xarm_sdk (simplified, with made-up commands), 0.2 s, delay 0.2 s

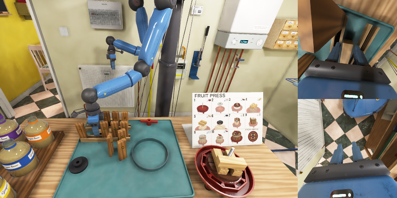R 284 -267 184, 0 0 -100, 0 100 0, 30. L 514 346 48, 0 0 -100, -24 -97 0, 45. Base. Camera 507 968 617, -37 -76 -53, -91 41 5
right.set_servo_cartesian([284.5, -267.1, 183.6, -180.0, 0.0, 180.0])
right.set_gripper_position(272)
left.set_servo_cartesian([513.7, 345.9, 48.3, 179.8, 0.2, -13.8])
left.set_gripper_position(404)
base.move(0.0, 0.0, 0.0)

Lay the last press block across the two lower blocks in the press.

left.set_servo_cartesian([513.9, 345.9, 46.8, 180.0, -0.1, -13.8])
left.set_gripper_position(42)
